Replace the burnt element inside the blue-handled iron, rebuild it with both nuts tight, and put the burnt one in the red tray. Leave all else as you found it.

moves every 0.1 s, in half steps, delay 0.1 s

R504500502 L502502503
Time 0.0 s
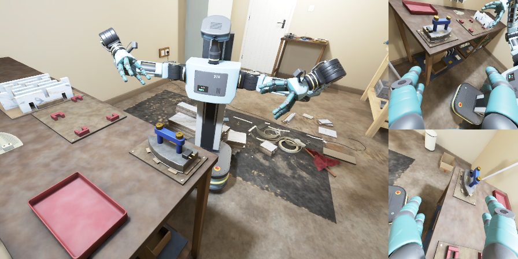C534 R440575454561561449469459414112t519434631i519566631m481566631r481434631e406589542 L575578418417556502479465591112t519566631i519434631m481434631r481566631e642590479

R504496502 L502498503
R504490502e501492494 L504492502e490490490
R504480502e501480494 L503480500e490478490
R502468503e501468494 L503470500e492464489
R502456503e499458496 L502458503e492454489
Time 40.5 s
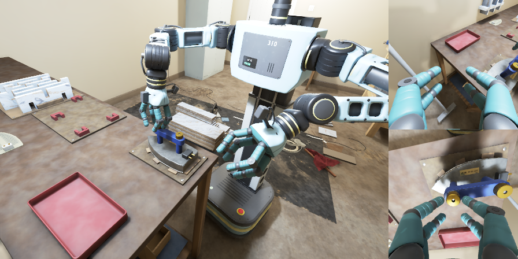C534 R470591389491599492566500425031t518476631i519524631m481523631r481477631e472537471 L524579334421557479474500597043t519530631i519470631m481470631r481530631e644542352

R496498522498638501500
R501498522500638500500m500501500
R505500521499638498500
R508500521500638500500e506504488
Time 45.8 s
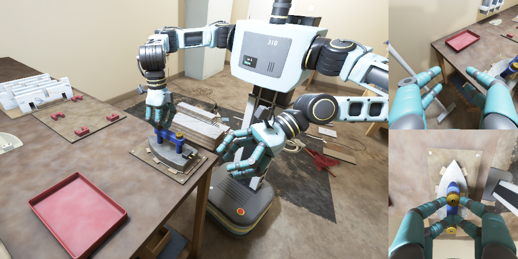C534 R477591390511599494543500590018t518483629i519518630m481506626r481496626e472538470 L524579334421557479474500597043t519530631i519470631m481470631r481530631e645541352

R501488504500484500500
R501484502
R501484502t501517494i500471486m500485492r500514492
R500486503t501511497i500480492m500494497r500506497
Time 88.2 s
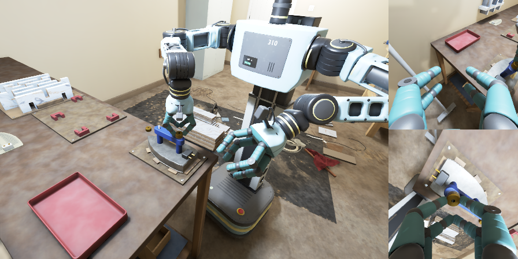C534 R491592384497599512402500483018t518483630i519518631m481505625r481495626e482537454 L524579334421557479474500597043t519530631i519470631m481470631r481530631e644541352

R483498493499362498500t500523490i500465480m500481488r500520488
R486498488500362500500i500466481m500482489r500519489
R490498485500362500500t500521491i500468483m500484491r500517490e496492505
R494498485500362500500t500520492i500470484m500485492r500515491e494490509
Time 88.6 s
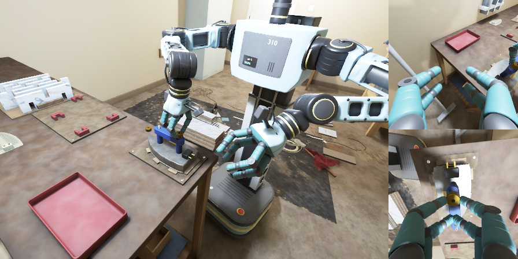C534 R488591382490599506446500416019t519483630i519518631m481505626r481495626e481537455 L524579334421557479474500597043t519530631i519470631m481470631r481530631e644541352

R497498485500362500500t500519493i500471486m500487493r500514493e493492510
R501498484500362500500t500518493i500472487m500488494r500512494e493496510
R506498484500360500500t500517493i500474487m500489494r500511494e494500509
R510498486500360500500t500515495i501476490m500492496r500509496e494502509
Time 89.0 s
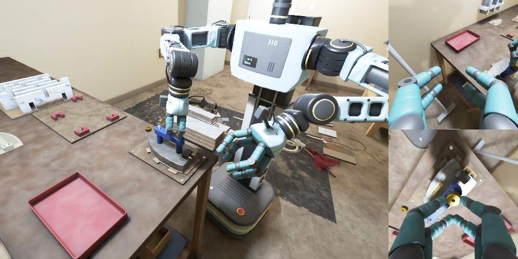C534 R487591379488599497525500403019t519483630i519518631m481505626r481494627e480535456 L524579334421557479474500597043t519530631i519470631m481470631r481530631e644541352

R513498488500362500500t500513495i501479491m500494497r500506497e496506505
R516498491500362500500t500512496i501480492m500495498r500505498e496504505
R518500494500362500500t500511497i501482493m500497499r500503499e498504501
R519500499498362501500t500510497i501483494m500498499r500502499
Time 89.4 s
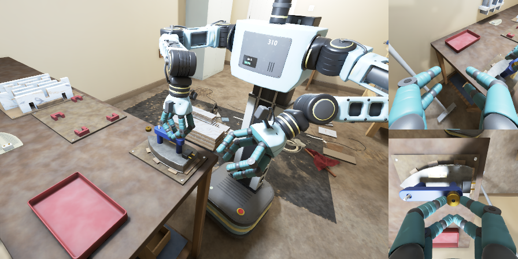C534 R489591376495599489588500453020t519482631i519518631m481506627r481494627e479535457 L524579334421557479474500597043t519530631i519470631m481470631r481530631e644541352

R520498503498362501500i501485494m500499499r500501499
R519498506498362501500t500508497i501487495m500501500r500499500
R519500509500362500500t500507498i501488496m500502501r500498501
R517500513500362500500t500508498i501487496m500501501r500499501e506504491
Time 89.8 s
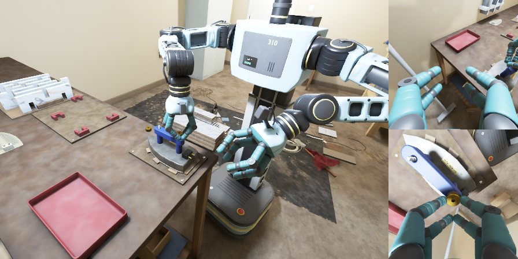C534 R492591376503599488597500523020t519482631i519518631m481507627r481493627e479537458 L525579334421557479474500597043t519530631i519470631m481470631r481530631e644541352

R514500517500362500500t500511497i501484494m500497499r500503499e505500494
R511500519500360500500i501484494r500504498e507496490
R508498521500368500500t500509497i501485495m500498499r500502499
R504496517500406500500t500507498i501488496m500502501r500498501
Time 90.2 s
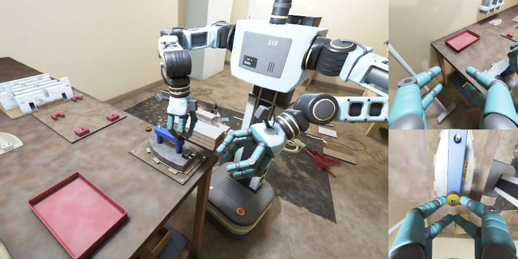C534 R496591378511599495540500592020t519482631i519518631m481507627r481493627e479537457 L525579334421557479474500597043t519530631i519470631m481470631r481530631e644541352

R503492510t500505498i501491497m500505501r500495501
R501488504t500505499i501493498m500506502r500494502
R501484504t500504499i501493498
R500484503t500508498i501488496m500498500r500502500
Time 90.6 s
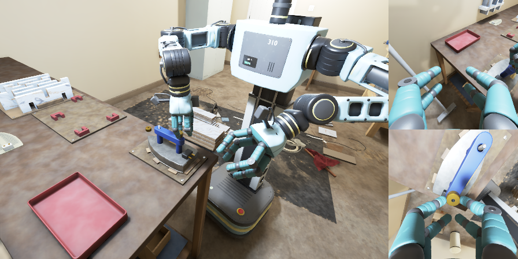C534 R496590379512599499510500600021t519481631i519519631m481511629r481489629e480537457 L524579334421557479474500597043t519530631i519470631m481470631r481530631e644541352

R500488503t500512496i501482493m500491496r500509496
R500492503500500500500t500513495i501481492m500490495r500510495
Rt500510497i501483494m500495498r500505498
Rt499507498i501487496m500502501r500498501
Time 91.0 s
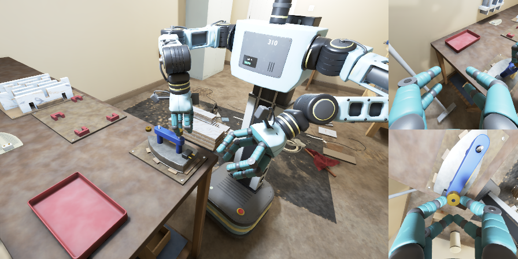C534 R496588379512599499510500599020t519482631i519519631m481507627r481493627e480536456 L524579334421557479474500597043t519530631i519470631m481470631r481530631e644541352

Rt499506498i502488496m500503501r500497501
Ri502490497m500504502r500496502
R501496504t500504499i502493498m500505502r500495502
R491492509500508500500t500505498i502491497m500503501r500497501
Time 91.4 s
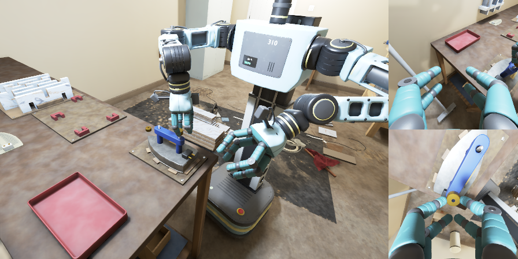C534 R496588379512599499510500600021t518482631i519519631m481510628r481490628e480536456 L524579334421557479474500597043t519530631i519470631m481470631r481530631e644541352

R474486516500524500500t500506498i502490496m500501500r500499500
R437486535500558500500i502489496m500499499r500501499
R401488554500592500500t500509497i501485495m500494498r500506498 L497498507499502498500
R376494567500614500500t500513495i501480491m500489495r500511495e451496587 L490498517498508494500
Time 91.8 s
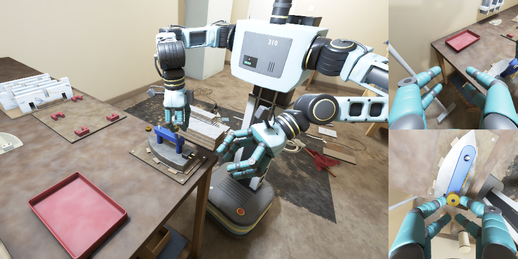C534 R492587381512599497523500597021t518482631i519519631m481511628r481489629e478535460 L525579334421557479474500597043t519530631i519470631m481470631r481530631e644541352

R368500573500622500500t500514495i501478491m500489495r500511495e457494587 L479498532497516485500
R369516571500624500500t500513495i501480491m500494497r500506497 L464500550496526473500
R374534571500624500500t500511496i501482493m500497499r500503499 L453500565494534465500
R377552568500624500500t500510497i501483494m500498500r500502500 L447500577493540459500
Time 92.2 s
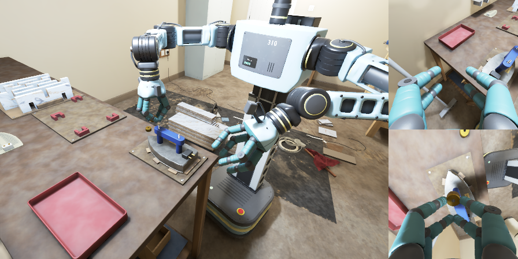C534 R467587394507599489586500552020t518482631i519518631m481506626r481494627e470535475 L521579339425564486484504599043t519530631i519470631m481470631r481530631e640542350

R381564568500622500500i501484494 L443498582493542456500
R395576563500624500500t500509497i501485494m500499499r500501499e492526537 L443498582493544456500
R412590553501622502500t500508498i501487496m500501500r500499500e498526521 L443498582494544457500
R437600540501610502500t500506499i501489497m500503501r500497501 L443500582493544459500
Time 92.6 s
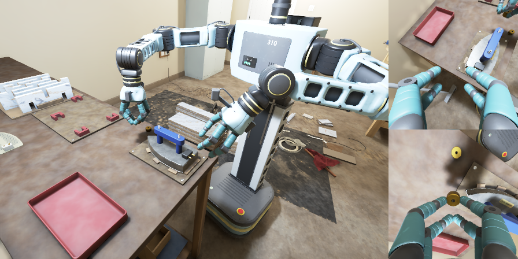C534 R447599405498599488598499480020t518482631i519519631m481507627r481493627e467539485 L511579353442582500511508599043t519530631i519470631m481470631r481530631e622541346

R460602526501592502500t500506498i501490497m500503501r500497501 L445500581493542459500
R480586514500560500500i501490497m500503501 L443500582493542459500
R495564506500532500500t500505498i501492497m500504501r500497501 L443500582493542459500
R501540502t500506499i501490497m500502501r500499501 L441506582493538463500
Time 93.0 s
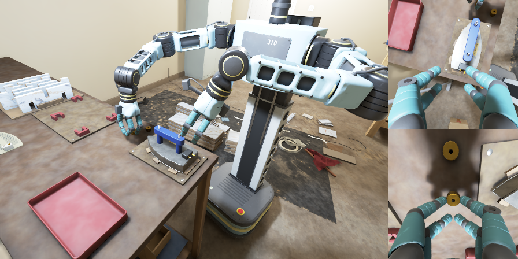C534 R439616409493599491576499435021t518482631i519519631m481510628r481490628e468545486 L501580367466594508538506592043t519530631i519470631m481470631r481530631e599537348

R504524502t500509497i501486495m500497499r500503499 L438510579494532467500
R504512502t500512495i501481492m500491496r500509496 L437516570496522478500
Rt500511496i501483493m500493497r500506497 L439522556
Rt500508497i501485494m500498499r500501499 L450522540
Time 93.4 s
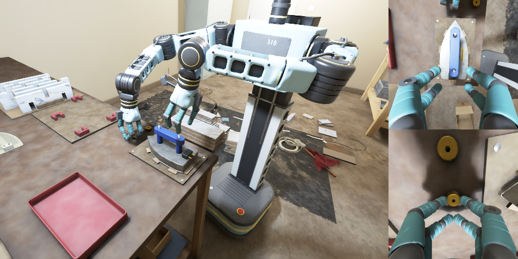C534 R439621409492599491574499433020t518483631i519519631m481507627r481493627e468548485 L491582380486598510555500584043t519530631i519470631m481470631r481530631e576534359

Ri501486495 L464518526
Ri501485495 L480510514500500503500
Rt500511496i501482493m500496498r500505498
Rt500513495i501479491m500493497r500507497
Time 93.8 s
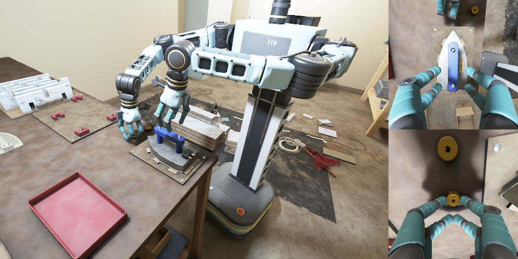C534 R439621409492599491575500433020t518482631i519519631m481507627r481493627e468548485 L484585385486599510556500583043t519530631i519470631m481470631r481530631e568535366

Ri501479491r500507497 L503500500
Ri501479491
Rt500512496m500495498
Ri501480492r500505498
R503498498 L503498500
R505498497
Rt500511497i501482493m500497499r500504499 L503496500
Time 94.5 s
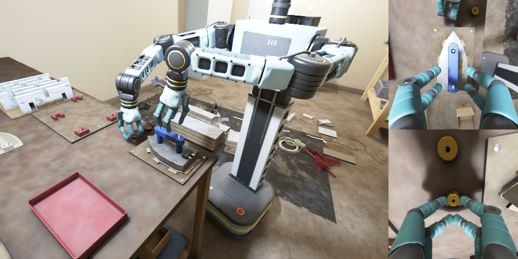C534 R439621409492599491575500433020t518483630i519518631m481506627r481494627e468548485 L484586385486598510556500583043t519530631i519470631m481470631r481530631e568535367

Rr500503499
Rt500510497i501483494m500498499r500502499
Rt500508498i500486495m500501500r500500499
Rt500506498i500489496m500503501r500497501
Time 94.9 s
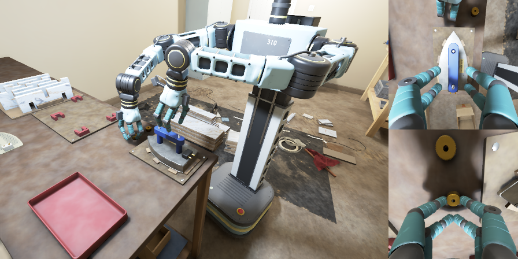C534 R440620409492599491575500433020t518482631i519519631m481507627r481493627e468548485 L484585385486598510556500583043t519530631i519470631m481470631r481530631e568535367

Rt500503499i500494498m500501500r500499500 L503504500t500496500i500507499m500507499r500493499
Rt500501500i500499500m500499500r500501500 L504512499t500484496i500524493m500524493r500475493
Rt500498500i500502500m500501500r500499500 L504524499t500493499i500511498m500511498r500489498
Rt500496500i500504500m500503500r500497500 L504536499t500503501i500495501m500495501r500505501
R503486500t500494500i500506500m500510502r500490502 L504544499
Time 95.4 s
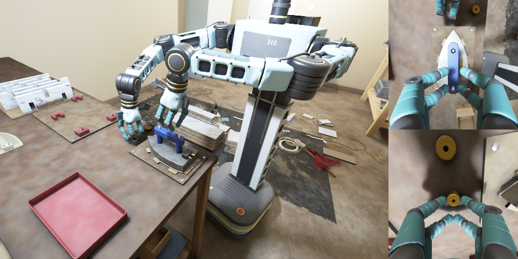C534 R440620409492599491575500433024t518480631i519521631m481508627r481492627e468548485 L484588385486598510556500583019t519520629i519485628m481485628r481515628e568536366

R503464500m500512503r500488503 L504546499t500505501
R503432510t500498500i500501500m500511503r500489503 L504544499
R504404527m500508502r500492502 L504534499
R507386547r500495501e486450552 L506524501
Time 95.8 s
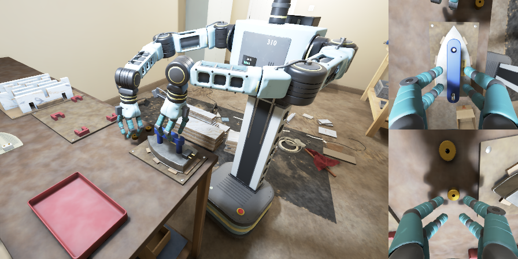C534 R440614410492599491575500433033t518476631i519525631m481520630r481480630e468546486 L484596384486598510556500583037t519527631i519474631m481474631r481526631e568540367

R507380561
R508390563500500500500m500502500
R508410556r500499500
R505438538
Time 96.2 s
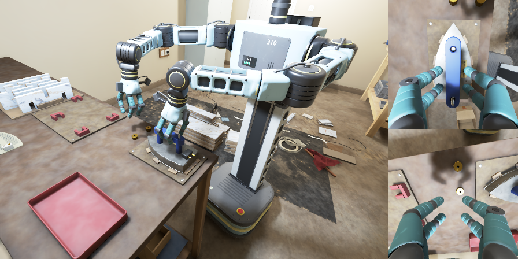C534 R440594419492599490575500433032t518476631i519524631m481523631r481477631e466538497 L484598385486598510556500583037t519527631i519473631m481473631r481527631e568541367

hold
R503486508
hold
hold
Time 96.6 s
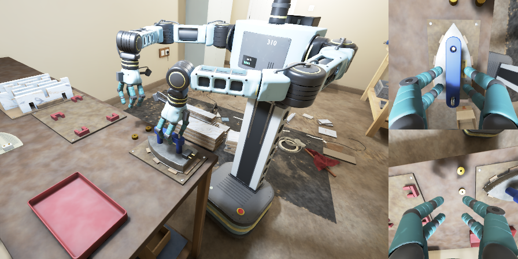C534 R440589423492599490575500433032t518476631i519524631m481524631r481476631e466535502 L484598385486598510556500583037t519527631i519473631m481473631r481527631e568541367

hold
L503500500500498500500t500488500i500512500m500512500r500488500
hold
Lt500494500i500506500m500506500r500494500
Lt500489495i500517493m500518493r500483493
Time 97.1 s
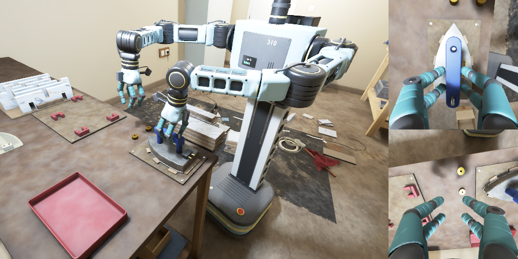C534 R441588423492599490575500433032t518476631i519524631m481524631r481476631e466535502 L484598385486598510555500583023t519519631i519480631m481480631r481520631e568541367

Lt500474485i500538476m500539476r500462476
Lt500463474i500550455m500551455r500450455
Li500550455m500550455
hold
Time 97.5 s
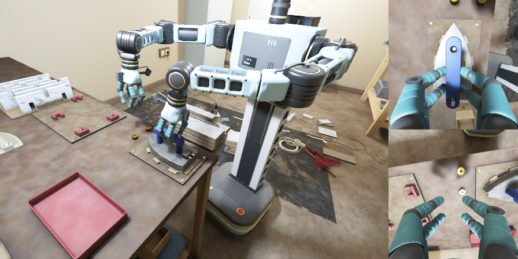C534 R440589423492599491575500433032t518476631i519524631m481524631r481476631e466535502 L484599385486599510555500584019t519517630i519482630m481482631r481517630e568541367

Lt500465476
hold
L503492500
L503486500
L503474500
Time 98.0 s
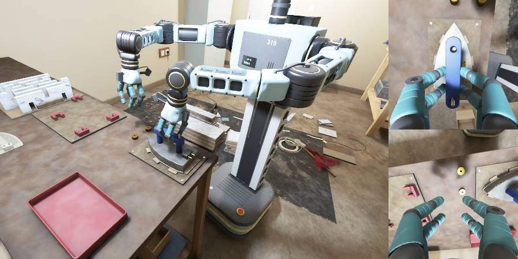C534 R441589423492599490575500433032t518476631i519524631m481524631r481476631e466535502 L484598384486599509555500583018t519517629i519482630m481482631r481517630e568541367

L504464499
L504450499
L504442499
L503434500
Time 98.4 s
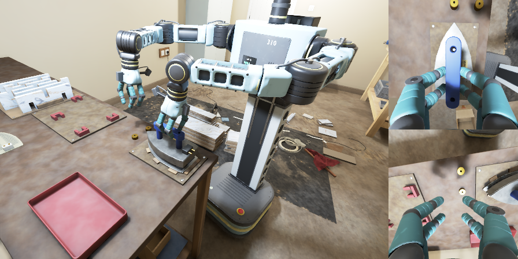C534 R441589423492599490575500433032t518476631i519524631m481524631r481476631e466535502 L484592384486598510555500584018t519517629i519482630m481482631r481517630e568539366

L504430502
L504428502
L506428501
L503426500
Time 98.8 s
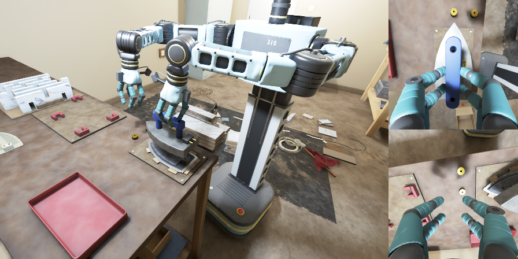C534 R440589423492599490575500433032t518476631i519524631m481524631r481476631e466535502 L484581385486598510555500584018t519517629i519482630m481482631r481517630e568534366

L503428500
L503438500t500465478m500550455
L503452500
L504472499
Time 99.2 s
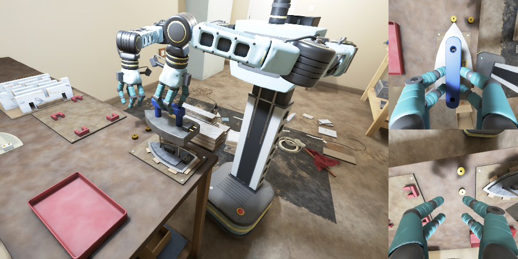C534 R441589423492599491575500433032t518476631i519524631m481524631r481476631e466535502 L484570385486598510555500583018t519517629i519482630m481482631r481517630e567528367

hold
hold
hold
Rt500501500i500499500m500499500r500501500 L522496489
Rt500508498i500487497m500488497r500512497 L543494474
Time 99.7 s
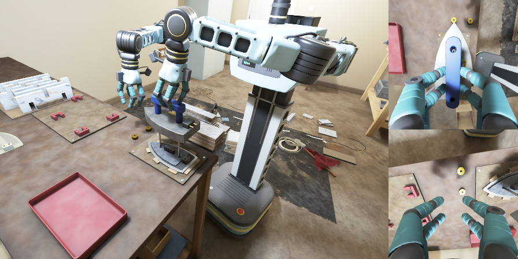C534 R441589423492599491575500433032t518476631i519524631m481524631r481476631e466535502 L484567384486598510555500584018t519517629i519482630m481482631r481517630e567527368

Rt500501500i500498500m500499500r500501500 L571492452
R508498497500502500500t500511497i500483495m500484495r500516495 L592492436
R520496486500514500500t500498501i500504501m500504501r500496501 L604490428
R535494473500530497500 L608490428
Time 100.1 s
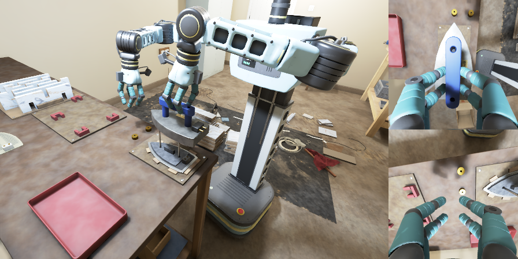C534 R440589423492599490575499433022t518480630i519518630m481519630r481482630e466535502 L491567379485598509555500584018t519517629i519482630m481482631r481517630e576527360

R555492453502554496500 L610490426
R573490438501570494500e501492433 L609492425
R585488427500580493500 L609492425
R589488424500584493500 L609490425
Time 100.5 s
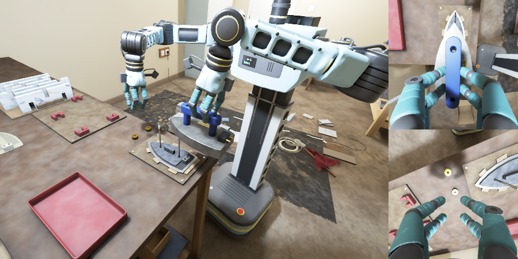C534 R448588416492599493554499416026t518478631i519521631m481521631r481479631e466535495 L511565365485598509555500584018t519517629i519482630m481482631r481517630e594529350

R589486424501586492500 L610490426t500466478i500549454m500550454r500452457e602502481
R589488424501586492500 L608490428e602500488
R589488424499586491500 L608490428
R587488426499586491500 L604490428499502498500
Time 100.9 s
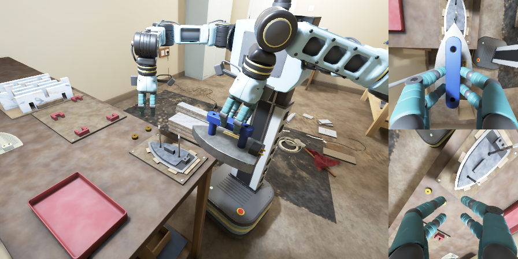C534 R463586403494600498507498400027t518478631i519522631m481522631r481478631e468534481 L530564352485598510555500584018t519517629i519482630m481482630r481517630e612530346

R586490428499584491500 L589492439
R580494433500580493500 L571494454
R558502451499558496500 L543494474
R533510474499534498500
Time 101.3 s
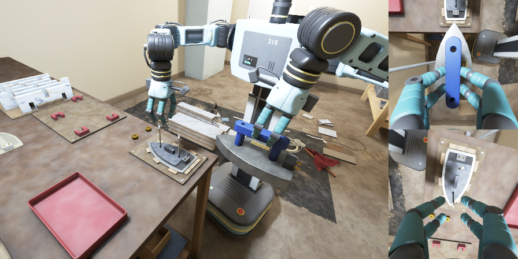C534 R478584390499600500458500409027t518478631i519522631m481522631r481478631e474534466 L545563341485598510556500583018t519517629i519482630m481482630r481517630e627530346

R513512493499514498500
L498496504
hold
hold
